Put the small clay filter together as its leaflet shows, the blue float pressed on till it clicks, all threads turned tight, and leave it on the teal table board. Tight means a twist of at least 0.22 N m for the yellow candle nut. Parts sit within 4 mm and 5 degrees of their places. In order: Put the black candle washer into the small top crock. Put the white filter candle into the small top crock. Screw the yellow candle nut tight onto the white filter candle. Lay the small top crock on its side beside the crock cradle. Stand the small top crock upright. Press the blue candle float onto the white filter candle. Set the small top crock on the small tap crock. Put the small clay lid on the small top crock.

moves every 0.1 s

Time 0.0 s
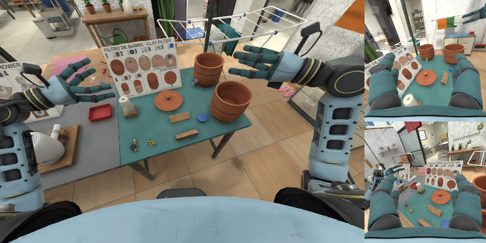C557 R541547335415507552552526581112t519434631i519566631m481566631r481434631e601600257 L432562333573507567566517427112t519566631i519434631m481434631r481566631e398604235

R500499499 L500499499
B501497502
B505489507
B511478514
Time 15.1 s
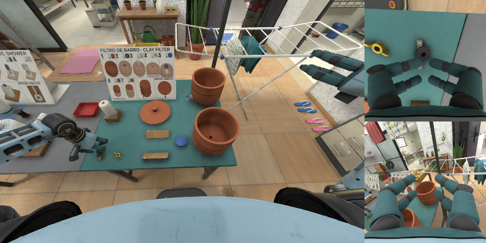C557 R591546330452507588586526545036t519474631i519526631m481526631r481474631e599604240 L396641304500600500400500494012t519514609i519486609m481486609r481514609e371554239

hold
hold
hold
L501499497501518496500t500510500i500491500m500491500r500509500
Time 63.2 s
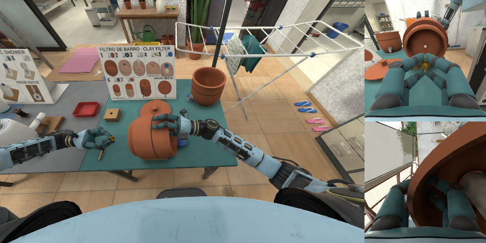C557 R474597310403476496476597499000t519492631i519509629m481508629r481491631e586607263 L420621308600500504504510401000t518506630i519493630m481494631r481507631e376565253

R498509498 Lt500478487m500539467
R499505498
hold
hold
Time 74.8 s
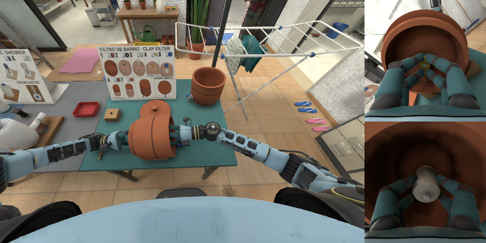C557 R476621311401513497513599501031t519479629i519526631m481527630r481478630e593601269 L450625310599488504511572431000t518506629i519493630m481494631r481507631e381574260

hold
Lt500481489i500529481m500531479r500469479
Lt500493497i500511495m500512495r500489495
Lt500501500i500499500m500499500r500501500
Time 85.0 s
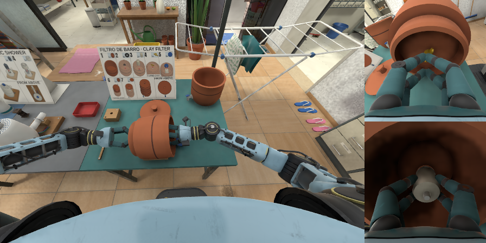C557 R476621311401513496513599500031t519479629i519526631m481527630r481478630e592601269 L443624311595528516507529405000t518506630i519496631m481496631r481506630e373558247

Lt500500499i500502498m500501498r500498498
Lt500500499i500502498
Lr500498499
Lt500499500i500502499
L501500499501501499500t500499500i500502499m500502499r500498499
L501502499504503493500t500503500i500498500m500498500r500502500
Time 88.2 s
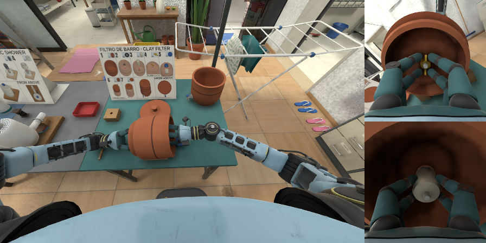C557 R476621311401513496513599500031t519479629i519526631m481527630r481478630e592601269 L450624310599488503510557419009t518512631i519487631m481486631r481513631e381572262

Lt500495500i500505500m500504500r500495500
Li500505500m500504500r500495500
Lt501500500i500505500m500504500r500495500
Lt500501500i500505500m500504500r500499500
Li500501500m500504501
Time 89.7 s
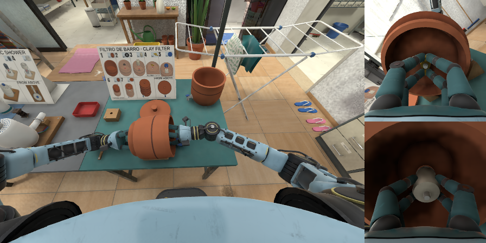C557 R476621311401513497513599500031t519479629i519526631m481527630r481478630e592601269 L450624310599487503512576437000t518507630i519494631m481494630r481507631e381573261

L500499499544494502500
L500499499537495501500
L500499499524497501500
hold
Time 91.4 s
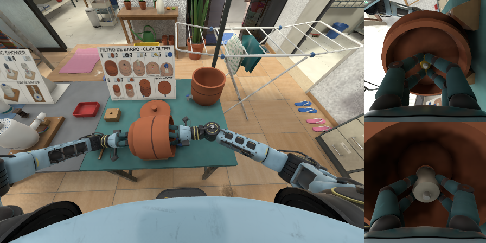C557 R475621311401513497513599501031t519479629i519526631m481526630r481478630e592601269 L450625310599487503511593534000t519505629i519492631m481496629r481510631e381576258

hold
L500499500505499500500m500530476r500457467
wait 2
Rt499518493i500468486m500468487r500530485 Lt500485491i500534477m500524483r500465477
Rt500506498i500488497m500489497r500511496 Lt500495497i500513494m500509495r500487494
Rt500499500i500501500m500501500r500499500 Lt500501500i500499500m500499500r500501500
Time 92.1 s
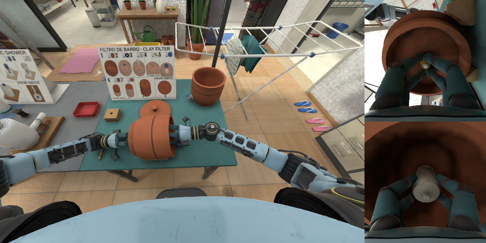C557 R476621311401513497513599501032t519478629i519526631m481527630r481477630e592601269 L450624310599487503510590542000t519505629i519490632m481497629r481511632e381576258

Rt500497500i500503500m500503500r500497500 Lt500503500i500497500m500497500r500503500
Rt500496500i500505500m500505500r500496500 Lt500505500i500495500m500495500r500504500
Rt499492501i500507500m500507500r500492500 Lt500519501i500484499m500479501r500515499
Rt499490501m500507500r500491500 L501500499t500525501i500475498m500473501r500524497
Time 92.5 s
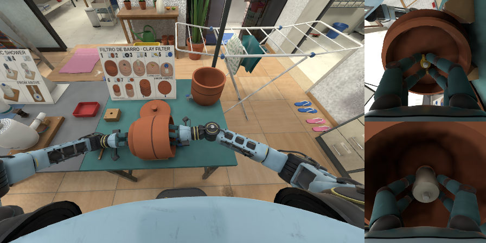C557 R476621311401513497513599500041t519473629i519531631m481531631r481472630e592601269 L450624310599487504510589544011t519512629i519484632m481491630r481517632e381576258

Rt499494502i500503501m500502501r500493501 Lt499521501i500481499m500477501r500520498
Rr500497501 Lt499511501i500490499m500486500r500510499
Ri500499500 Lt500504501i500498500m500494500r500501500
R503499499m500499500 L500499499
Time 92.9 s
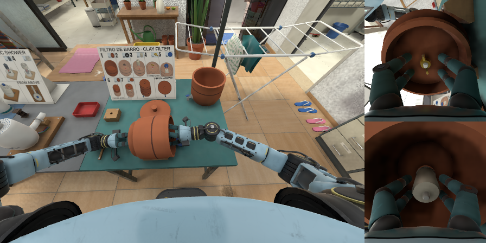C557 R476621311401512497512599500051t518467631i519534631m481534631r481466631e592601269 L450625310599487504510589545050t518532631i519467631m481469631r481535631e381576258

R513498500r500501500 L496500499t500501500
R526497500 L490501498
R541495501500500501500 L483502498
R550491501500500503500 L478502498
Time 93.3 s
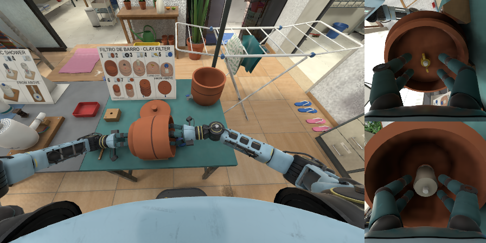C557 R482621311401513497513599500049t518467631i519533631m481533631r481467631e596600267 L448625310599487504510589545050t518533631i519467631m481468631r481534631e381576257

R550482501500500510500 L473503498
R543471501500500516500 L469503498
R527459500500499522500 L466504498
R511451500499499524500 L464504498
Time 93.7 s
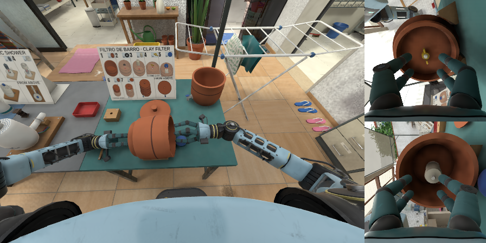C557 R495613312400500497500600500049t518467631i519533631m481533631r481467631e602598259 L438626310599487504510589545050t518533631i519467631m481468631r481534631e380576257

R495452499499499523500 L468504498
R485458499499500519500 L473503498
R485471498500500513500 L484502498
hold
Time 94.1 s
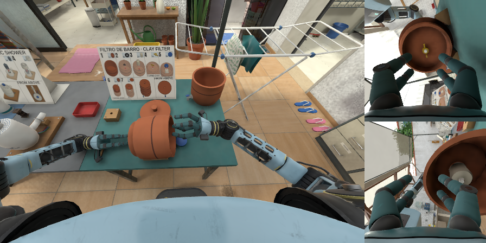C557 R493600312402481496481598499049t518467631i519533631m481533631r481467631e598602257 L430627309599487504510589545050t518533631i519467631m481468631r481534631e381577257

L498500499
hold
hold
hold
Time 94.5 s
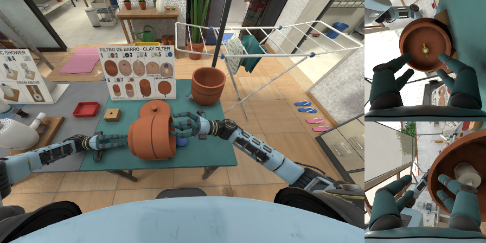C557 R492598311403477496477597500049t518467631i519533631m481533631r481467631e597603257 L428627309599487504510589545050t518533631i519467631m481468631r481534631e381577257

R491501499499500501500t500505500i500495500m500495500r500505500
R481502499
R472503498t500506500m500495500r500505500
R468503498t500505500i500495500m500495500r500505500e480509512
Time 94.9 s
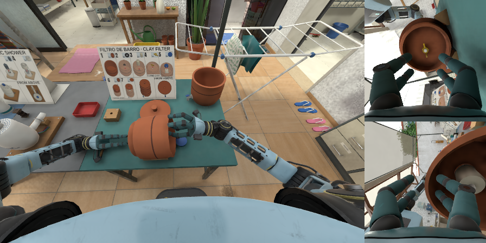C557 R486598311403476496476597499040t518473631i519529631m481529631r481471631e594604259 L428627309599487504510589545050t518533631i519467631m481468631r481534631e381577257

R467504497t500504499i500495499m500495499r500505499e479508512
R467504498t500510498i500486497m500485497r500514497e479508512
R472503498t500501500i500498500m500498500r500502500e481507509
R478503498i500501501r500499501e484505507
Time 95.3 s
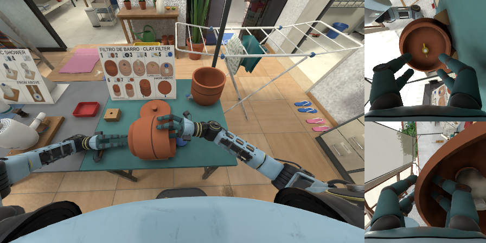C557 R476600311403476496476597499026t518479631i519521630m481521630r481479630e588607262 L429627309599487504510589545050t518533631i519467631m481468631r481534631e381577257

R487501498t500495501e490503505
Re495501503
R498500499t500499500 L501499499
hold
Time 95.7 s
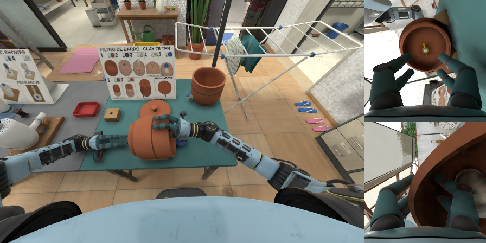C557 R473600311403476497476597499033t518475631i519524631m481524631r481475631e585608263 L429627309599487504510589545050t518533631i519467631m481468631r481534631e381577257

hold
hold
Rt500505500i500495500m500495500r500505500
hold
Rt500505500i500495500m500495500r500506500
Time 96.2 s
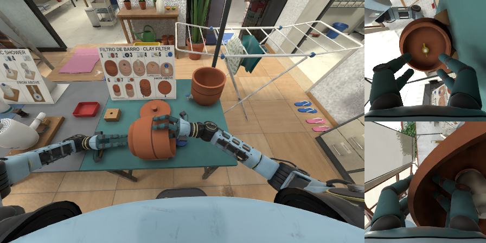C557 R473600311403476497476597499026t518479631i519521631m481521631r481479631e585608263 L428627309599487504510589545050t518533631i519467631m481468631r481534631e381577257

Rt500505500i500495500m500495500r500506500
Rt500505500i500495500m500495500r500505500
Rt500505500i500495500m500495500r500505500
Rt500505500i500495500m500495500r500505500
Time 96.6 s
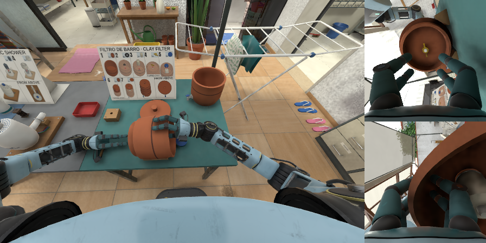C557 R473600311403476497476597499015t518485631i519516631m481516631r481485631e585608263 L428627309599487504510589545050t518533631i519467631m481468631r481534631e381577257

Rt500505500i500495500m500495500r500505500
Rt500505500i500495500m500495500r500505500
Rt500505500i500495500m500495500r500505500
Ri500495500m500495500r500506500
Rt500506498i500492497m500493497r500508497
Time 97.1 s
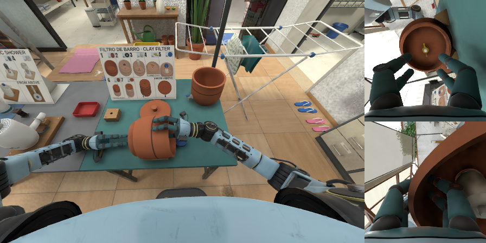C557 R473600311403476497476597499006t518489632i519511632m481511632r481489632e585608263 L428627309599487504510589545050t518533631i519467631m481468631r481534631e381577257

Rt500516491i500477487m500477487r500524486
Rt500525484i500464474m500465474r500536473
Rt500527482i500462470m500462471r500539469
Ri500463472m500464472r500538470
Rm500464473
hold
R501499499
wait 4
R502499499
hold
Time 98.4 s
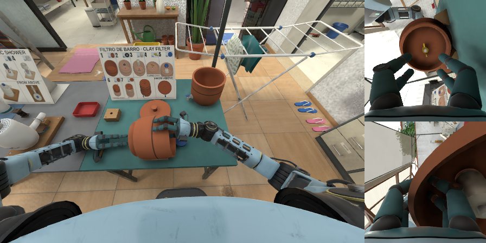C557 R473600311403477496477597499001t518491630i519509630m481508630r481491631e585608263 L428627309599487504510589545050t518533631i519467631m481468631r481534631e381577257

hold
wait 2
R501489499500500502500
R501479499
R498470499500500500500
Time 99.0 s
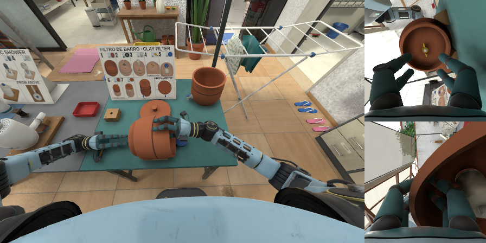C557 R474599311403477497477597498002t518492630i519510630m481509630r481492631e586607263 L429627309599487504510589545050t518533631i519467631m481468631r481534631e381577257

R495465498501500495500
R490467496501499487500
R488475496501499479500
R493480497502498473500
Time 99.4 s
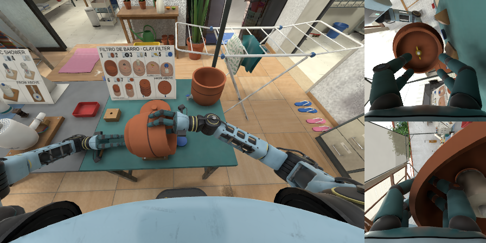C557 R471591310401489496489599499001t518492630i519510630m481510630r481492631e591600272 L429627309599487504510589545050t518533631i519467631m481468631r481534631e381577257

R502484498503498470500
R515485499503497468500
R525485500503496467500
R534485501504495467500t500523486i500461471m500461471r500534473
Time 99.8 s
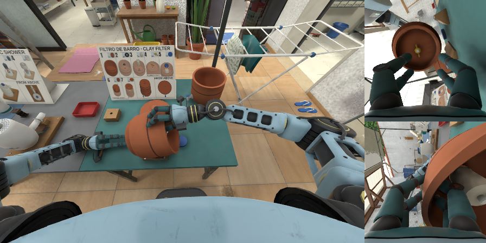C557 R472588309403523492523597501001t518495628i519512631m481512631r481495629e599574288 L429627309599487504510589545050t518533631i519467631m481468631r481534631e381577256

R538487501504494467500e510432512
R542489500505493466500
R544491500506492466500
R546491500507491467500
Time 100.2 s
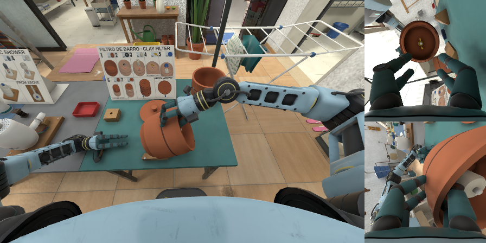C557 R484587309418556487555583508000t519497628i519513632m481513632r481497628e602555291 L428627309599487504510589545050t518533631i519467631m481468631r481534631e381577256

R545491499507491467500
R540491496508490467500t500519487i500458468m500458468r500530475
R535492493509490467500
R530493490510489467500
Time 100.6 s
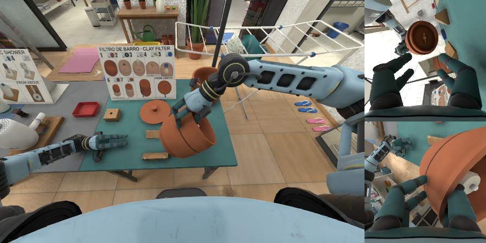C557 R497587307444581485579558521000t519498627i519513632m481513632r481497628e601545292 L428627309599487504510589545050t518533631i519467631m481468631r481534631e381577256

R527495489511489467500e477468512
R527498487512488467500e475468511
R528501486513488467500e475469510
R529505484515488467500e473473510
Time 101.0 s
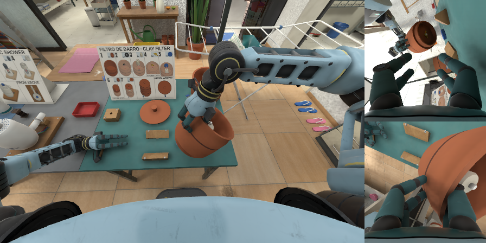C557 R506588304474596490589528536000t519497627i519513632m481513632r481497628e595536295 L428627309599487504510589545050t518533631i519467631m481468631r481534631e381577256

R529509483516488467500e470474510
R527514483517489467500e466477512
R526518483518489468500e460478512
R523522484518489469500e454480513
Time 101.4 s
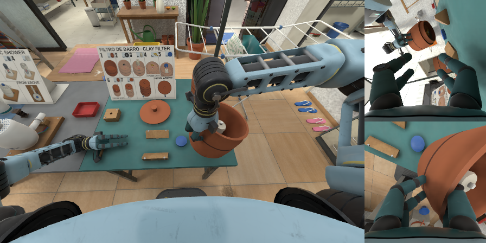C557 R515594299505600503587494548000t519496628i519512632m481512632r481496628e588530297 L428627309599487504510589545050t518533631i519467631m481468631r481534631e381577256

R519526485518489471500e449486515
R515531487515490477500e453495515
R511534490511491484500e461505513
R507533493e470510510
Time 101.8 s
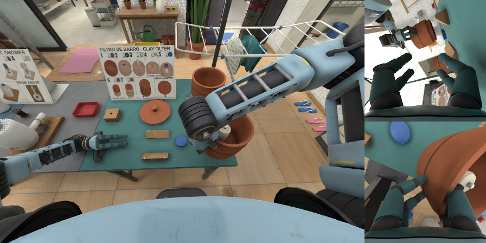C557 R521605295526595519578468554000t519495628i519512631m481511632r481495628e577529302 L428627309599487504510589545050t518533631i519467631m481468631r481534631e381577256

R504529495505496493500e477511509
R502521497504498495500e481510507
R501513498e482506505
R500508498e484503504
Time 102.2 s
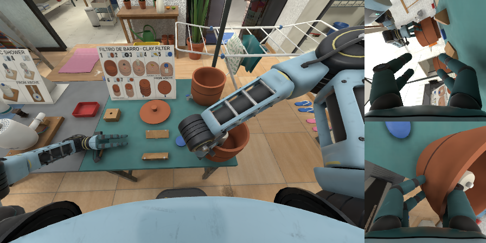C557 R522615295527594521575466557000t519495628i519511631m481511632r481495628e574533303 L428627309599487504510589545050t518533631i519467631m481468631r481534631e381577256

R500505498e483501503
R500503498e485500503
R500502498e486501503
R501500498e485501502
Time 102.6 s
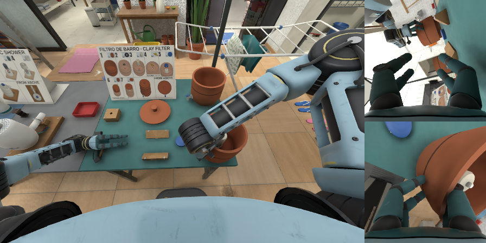C557 R522618295527594521575466557000t519495628i519511631m481511632r481495628e573534304 L428627309599487504510589545050t518533631i519467631m481468631r481534631e381577256

R501499498e486500502
R501498498e488499502
Re490499502
hold
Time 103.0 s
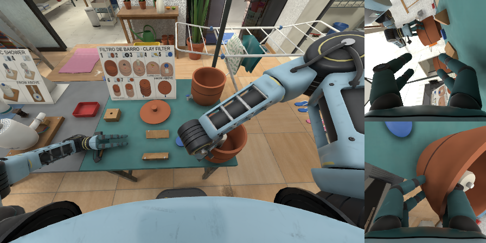C557 R522619295528594521575465557000t519495628i519511631m481511632r481495628e572535305 L429627309599487504510589545050t518533631i519467631m481468631r481534631e381577257

hold
hold
R501496499
R502501499t500517491i500468479m500468479r500526483 Lt500506500i500494500m500493500r500506500
Rt500506498i500488495m500488495r500510496 Lt500508500i500492500m500491500r500508500
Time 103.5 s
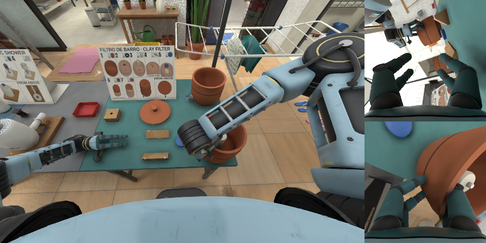C557 R522619295528594521574465557000t519495628i519511631m481511632r481495628e572536305 L429628309599487504510589545055t518536631i519465631m481465631r481536631e381577257

R502500499t500499500i500501500m500501500r500499500
Rt500497500i500503500m500503500r500497500
Rt500495500i500505500m500505500r500495500
Rt500481502i500516499m500516499r500482502
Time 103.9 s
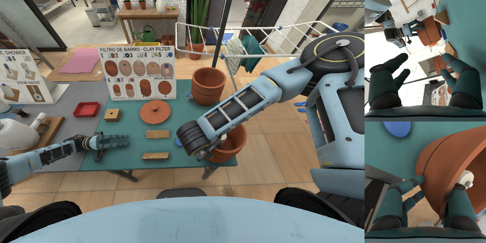C557 R522619295530593523574462556009t519490628i519516632m481516632r481490629e571536305 L429628309599487504510589545066t518541631i519459631m481459631r481541631e382577257

Rt500477502i500517499m500517498r500478502
Rt500484502i500512499r500483502
Rt500495501i500503500m500504500r500492501
Ri500499500m500499500r500499500
hold
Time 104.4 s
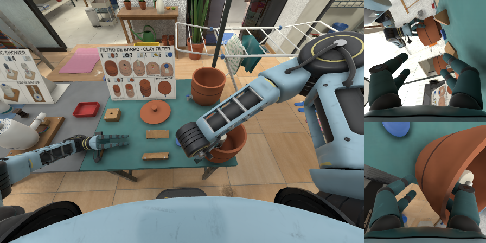C557 R522619295531592524574461556039t519472631i519528631m481529631r481472631e570536305 L429628309599487504510589545066t518541631i519459631m481459631r481541631e382577257

Rm500498500r500501500
hold
R501499499
L504499499501500502500
R501498499 L518498501505500512500
R500496499 L534496503511500524500
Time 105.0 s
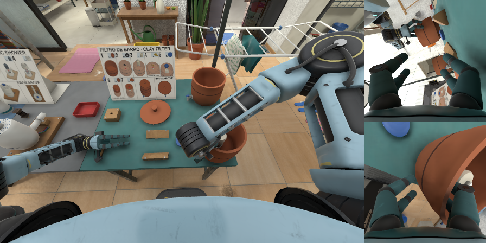C557 R522619295531592524574461556039t519473631i519528631m481527631r481473631e570535305 L431628310600492503505588547066t518541631i519459631m481459631r481541631e381576257

R499486501 L549495504515501534500
R497473503 L557494504518503540500
R495456506 L560494504518505542500
R495443511500499501500 L561493505519507542500
